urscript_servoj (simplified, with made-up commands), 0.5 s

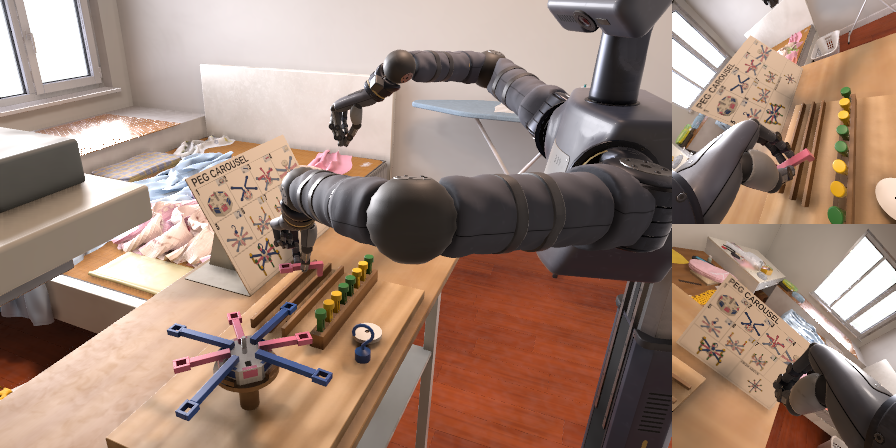R joints 119 67 -106 118 66 -72 64, 546 -306 1146, 14 -2 -99, 98 -16 14, 0, tips 14 39 123, 22 48 125, 4 50 125, -12 51 122, -28 53 109. L joints 98 36 -108 96 103 -38 -10, 558 55 1003, 1 -4 -100, -44 90 -4, 7, tips 15 -35 124, 24 -57 126, 6 -58 125, -10 -41 57, -22 -41 52. Torso joints 728. Base. Camera 328 914 1486, 17 -89 -41, -98 -19 0
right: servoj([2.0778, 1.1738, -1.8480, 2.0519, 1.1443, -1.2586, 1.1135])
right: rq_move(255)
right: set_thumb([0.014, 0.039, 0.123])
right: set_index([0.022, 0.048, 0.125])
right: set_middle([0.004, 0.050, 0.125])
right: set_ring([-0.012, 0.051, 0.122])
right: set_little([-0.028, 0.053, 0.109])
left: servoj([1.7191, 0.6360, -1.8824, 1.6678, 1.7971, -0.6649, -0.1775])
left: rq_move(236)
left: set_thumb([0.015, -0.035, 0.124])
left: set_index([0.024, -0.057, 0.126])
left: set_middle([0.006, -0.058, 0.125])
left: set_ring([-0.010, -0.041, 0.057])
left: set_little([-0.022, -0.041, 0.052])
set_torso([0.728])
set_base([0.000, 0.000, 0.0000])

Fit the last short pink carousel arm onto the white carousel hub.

right: set_thumb([0.015, 0.043, 0.122])
right: set_index([0.022, 0.050, 0.125])
right: set_ring([-0.012, 0.052, 0.122])
left: servoj([1.9386, 0.8925, -2.0514, 1.8968, 1.3701, -0.7205, 0.6783])
left: rq_move(255)
left: set_thumb([0.016, -0.047, 0.120])
left: set_index([0.023, -0.050, 0.123])
left: set_middle([0.005, -0.051, 0.122])
left: set_ring([-0.010, -0.043, 0.055])
left: set_little([-0.021, -0.041, 0.052])
